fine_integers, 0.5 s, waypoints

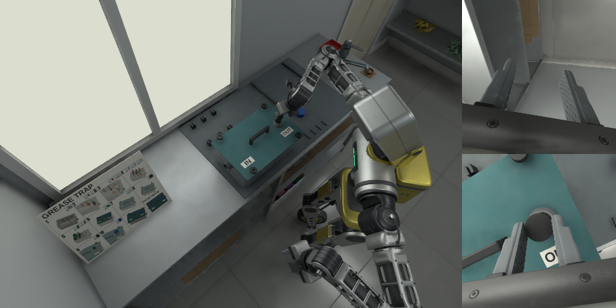R 372 -260 255, 24 -33 -91, -80 -60 0, 29. L 289 365 262, 29 -11 -95, -54 80 -26, 50. Base. Camera 460 562 1219, 8 -50 -86, -98 -18 1
37180,-25970,25479,25939,-13016,5489,2939,28928,36494,26165,-8679,27509,-2869,4959,0,0,0

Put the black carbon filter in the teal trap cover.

37246,-26011,23781,25954,-13009,5484,2285,28965,36526,26179,-8682,27510,-2874,4959,1,8,-2
